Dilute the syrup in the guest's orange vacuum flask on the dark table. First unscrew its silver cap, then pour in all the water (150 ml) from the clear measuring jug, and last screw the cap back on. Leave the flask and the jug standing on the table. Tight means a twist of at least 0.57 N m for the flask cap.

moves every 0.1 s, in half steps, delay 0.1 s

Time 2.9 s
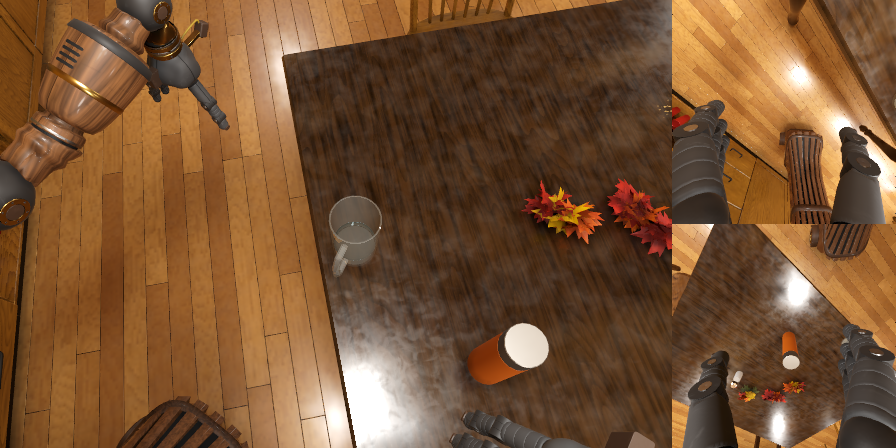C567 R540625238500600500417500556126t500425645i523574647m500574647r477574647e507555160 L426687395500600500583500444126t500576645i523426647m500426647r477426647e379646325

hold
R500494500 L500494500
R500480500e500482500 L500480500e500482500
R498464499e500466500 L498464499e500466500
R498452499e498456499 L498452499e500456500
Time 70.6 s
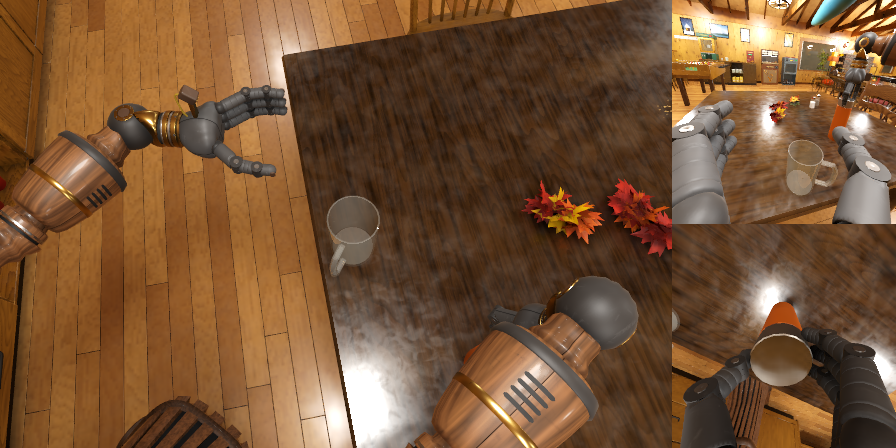C567 R565688280501600501574500433063t500456645i523529647m500537647r477529646e499633225 L469668363600502493493500400115t500567645i523435647m500435647r477435646e362655298

Rt500497500i500504500m500504500r500504500
R500498500t500491500i500517500m500510500r500518500
R498482499t500482500i500524500m500517500r500525500
R498460499t500481500i500523500m500517500r500523500
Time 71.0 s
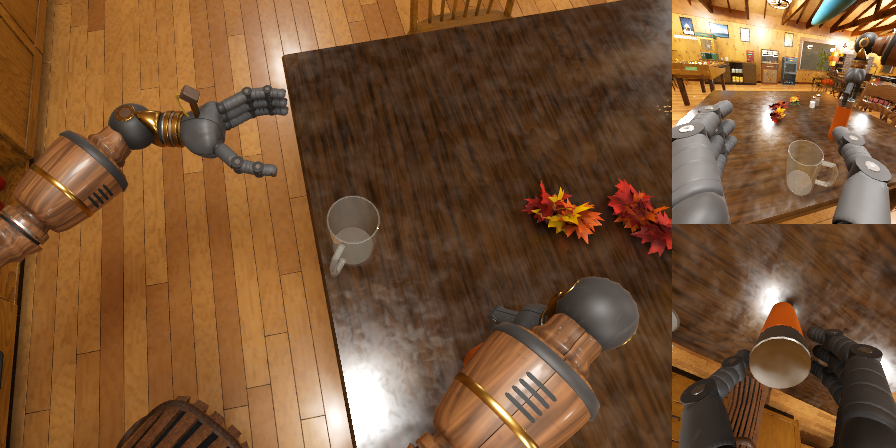C567 R565687280500600501574500433081t500448645i523544647m500547647r477545647e499633224 L469668363600502493493500400115t500567645i523435647m500435647r477435646e362655298

R500442500t500490500
R500434500t500499500
R500442500
R500458500
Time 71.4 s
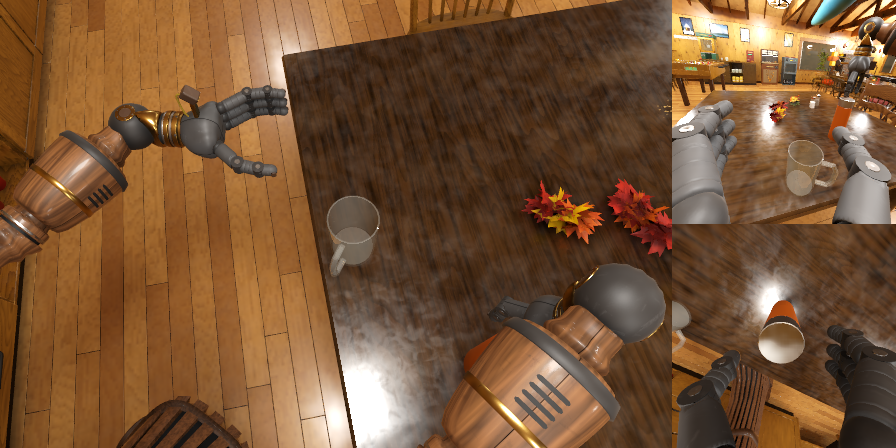C567 R565674280501600501574500433100t500440645i523557647m500558647r477558647e501631224 L469668363600502493493500400115t500567645i523435647m500435647r477435646e362655298

R500476500
hold
R498498499
hold
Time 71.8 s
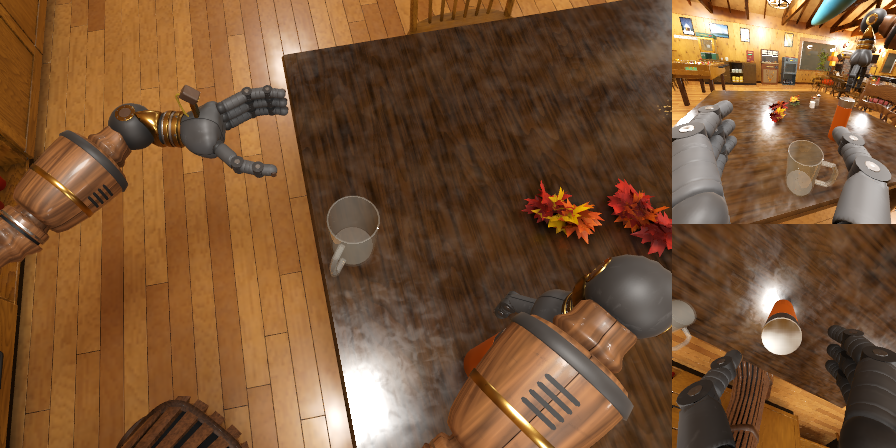C567 R565671280500600501574500433100t500440645i523557647m500558647r477558647e501630224 L469668363600502493493500400115t500567645i523435647m500435647r477435646e362655298

hold
hold
hold
R500500500
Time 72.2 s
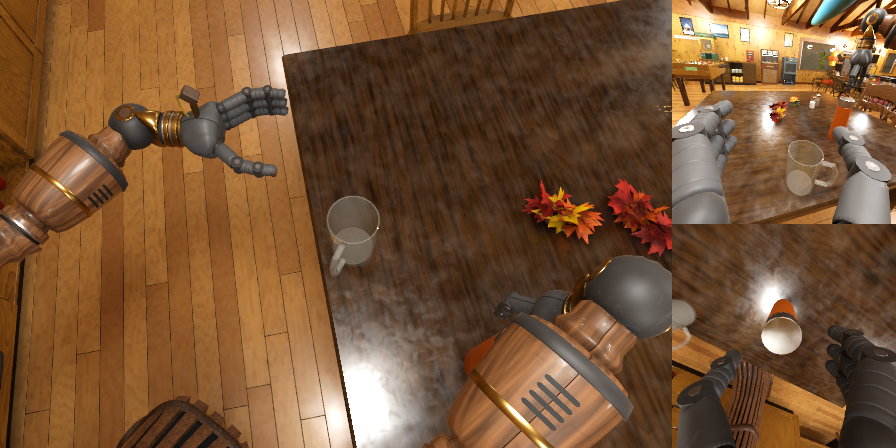C567 R565671280500600501574500433100t500440645i523557647m500558647r477558647e501630224 L469668363600502493493500400115t500567645i523435647m500435647r477435646e362655298

hold
R500500500
hold
hold
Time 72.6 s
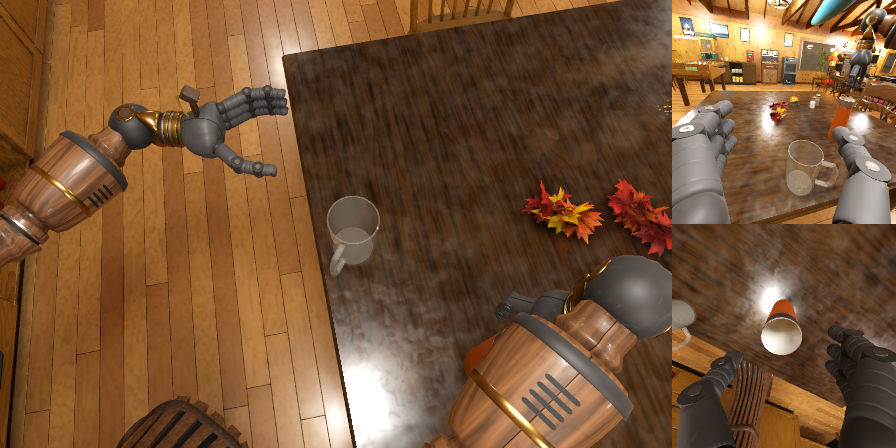C567 R565671280500600501574500433100t500440645i523557647m500558647r477558647e501630224 L469668363600502493493500400115t500567645i523435647m500435647r477435646e362655298

hold
hold
R500500500
hold
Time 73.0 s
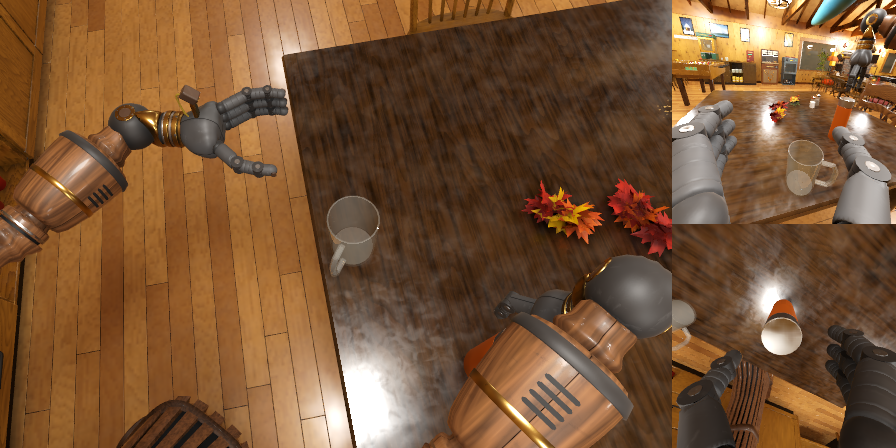C567 R565671280500600501574500433100t500440645i523557647m500558647r477558647e501630224 L469668363600502493493500400115t500567645i523435647m500435647r477435646e362655298

hold
hold
hold
hold
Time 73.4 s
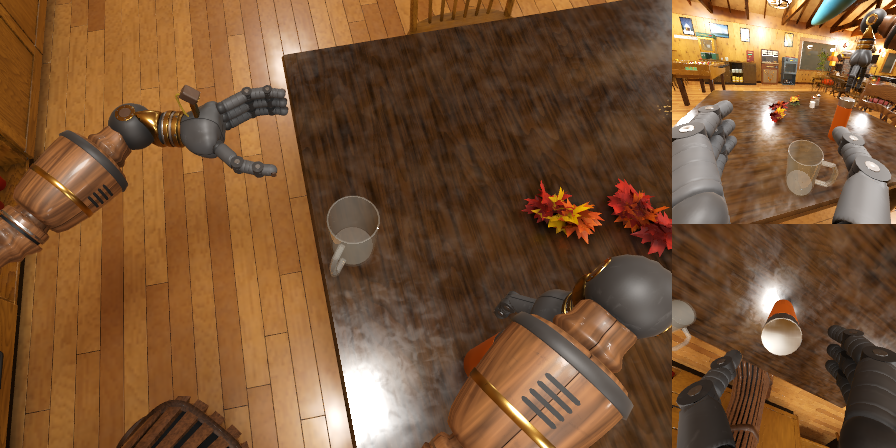C567 R565672280500600501574500433100t500440645i523557647m500558647r477558647e501630224 L469668363600502493493500400115t500567645i523435647m500435647r477435646e362655298

hold
hold
hold
hold
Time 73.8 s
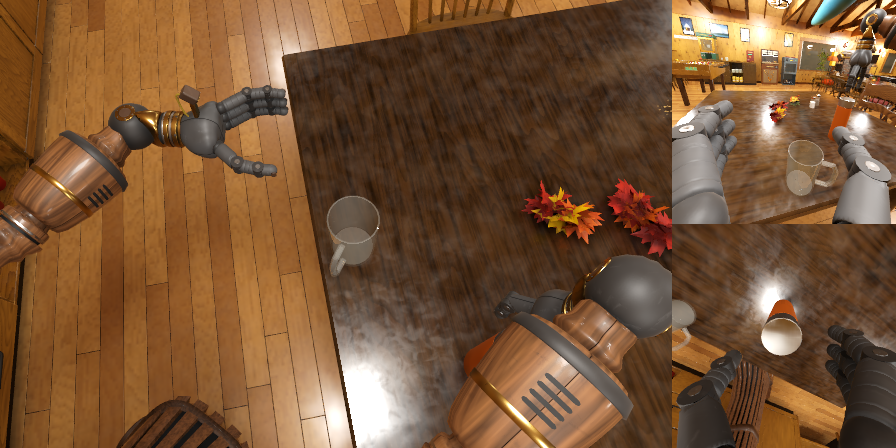C567 R565672280500600501574500433100t500440645i523557647m500558647r477558647e501630224 L469668363600502493493500400115t500567645i523435647m500435647r477435646e362655298

hold
hold
hold
hold
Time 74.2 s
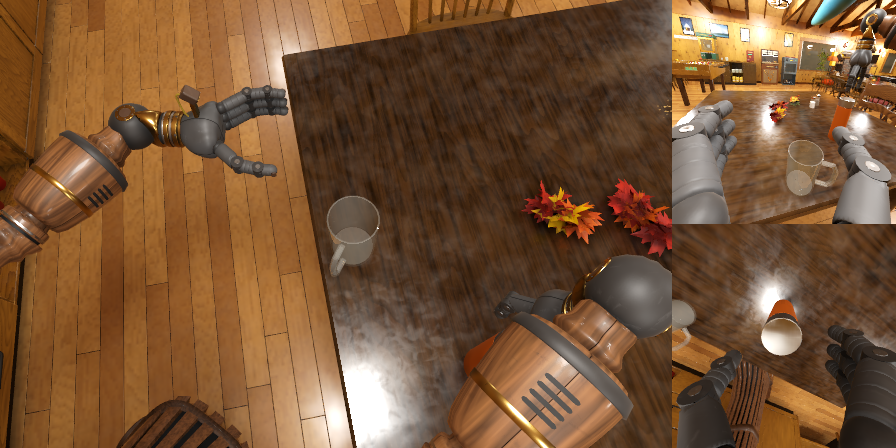C567 R565672280500600501574500433100t500440645i523557647m500558647r477558647e501630224 L469668363600502493493500400115t500567645i523435647m500435647r477435646e362655298

done
